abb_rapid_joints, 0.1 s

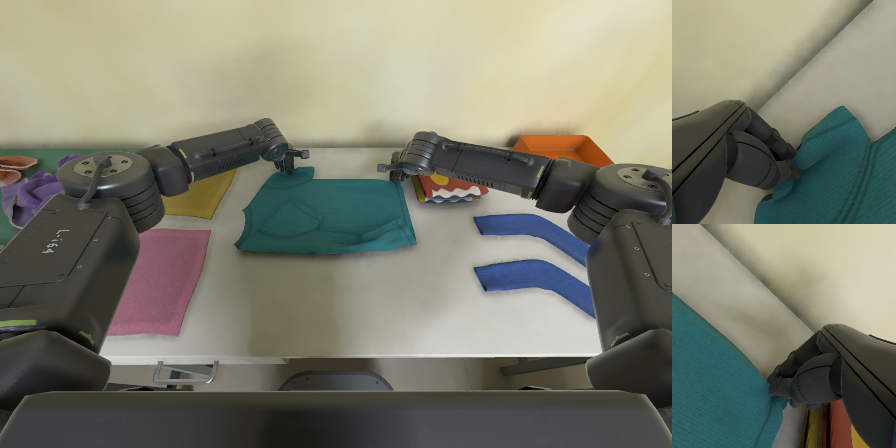R joints 80 38 -98 86 45 -54 67, 636 -165 813, 5 0 -100, 100 0 5, 0, tips 14 38 105, 19 44 106, 4 43 106, -11 38 102, -23 40 92. L joints 80 22 -100 60 57 -47 55, 695 137 794, 0 0 -100, -100 0 0, 0, tips 12 -32 105, 18 -41 105, 3 -41 106, -11 -38 102, -23 -40 92. Torso joints 651. Base. Head 0 54. Camera 126 -1 1311, 58 0 -81, 0 -100 0
T_ROB_R: MoveAbsJ [79.9,37.6,-97.6,86.5,44.9,-54.2,67.2], vmax, fine, tool0;
T_ROB_R: g_MoveTo 0.0;
T_ROB_R: Set_thumb [13.7,37.8,104.6];
T_ROB_R: Set_index [19.1,44.2,106.2];
T_ROB_R: Set_middle [4.1,42.6,105.7];
T_ROB_R: Set_ring [-10.7,38.2,102.4];
T_ROB_R: Set_little [-22.8,40.2,91.9];
T_ROB_L: MoveAbsJ [79.9,22.4,-99.8,60.1,57.3,-47.4,54.9], vmax, fine, tool0;
T_ROB_L: g_MoveTo 0.0;
T_ROB_L: Set_thumb [11.7,-31.9,104.7];
T_ROB_L: Set_index [18.0,-41.3,105.2];
T_ROB_L: Set_middle [2.7,-40.7,105.6];
T_ROB_L: Set_ring [-10.6,-38.1,102.1];
T_ROB_L: Set_little [-22.8,-40.1,91.8];
Set_torso [650.8];
Set_base [0.0,0.0,0.0];
Set_head [-0.1,54.3];

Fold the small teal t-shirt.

T_ROB_R: Set_thumb [18.7,76.1,78.8];
T_ROB_R: Set_index [14.6,19.1,92.8];
T_ROB_R: Set_middle [4.8,31.1,99.4];
T_ROB_R: Set_ring [-10.7,38.2,102.3];
T_ROB_R: Set_little [-22.7,40.1,91.9];
T_ROB_L: MoveAbsJ [81.3,23.5,-101.4,62.6,57.1,-47.4,56.9], vmax, fine, tool0;
T_ROB_L: g_MoveTo 0.2;
T_ROB_L: Set_thumb [18.7,-71.5,79.2];
T_ROB_L: Set_index [14.5,-18.4,92.5];
T_ROB_L: Set_middle [4.4,-27.6,98.6];
T_ROB_L: Set_ring [-10.6,-38.0,102.1];
T_ROB_L: Set_little [-23.1,-40.8,91.8];
Set_base [-0.2,0.0,0.0];
